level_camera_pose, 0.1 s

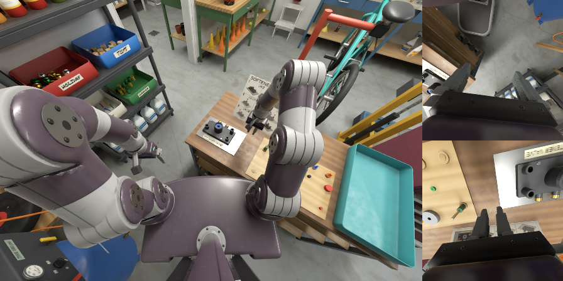R 235 696 444, -1 100 0, -84 -1 54, 20. L -256 577 221, 0 100 0, -100 0 -3, 94. Base. Camera 858, 0 88 48, 100 0 0
R559674361499600500416499554020 L436644305500600500400500497094 B500500500

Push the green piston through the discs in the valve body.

R573675354499600500416500554020
